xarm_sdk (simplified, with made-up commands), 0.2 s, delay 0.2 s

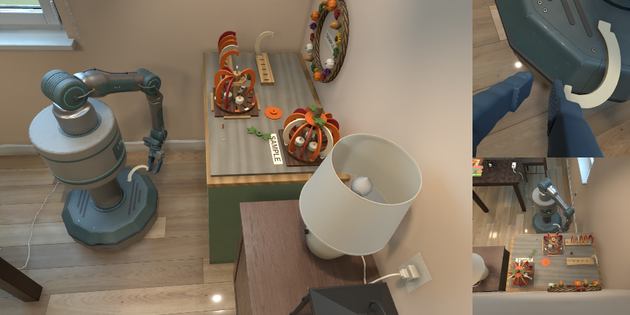R 223 184 207, -28 -40 -87, -82 57 0, 27. Base. Camera 562 -988 1755, 10 63 -77, 99 -8 6
arm.set_servo_cartesian([223.3, 184.2, 207.2, 179.9, -29.4, -124.4])
arm.set_gripper_position(255)
base.move(0.0, 0.0, 0.0)

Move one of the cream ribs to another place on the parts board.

arm.set_servo_cartesian([215.4, 196.2, 206.2, 179.9, -29.6, -120.1])
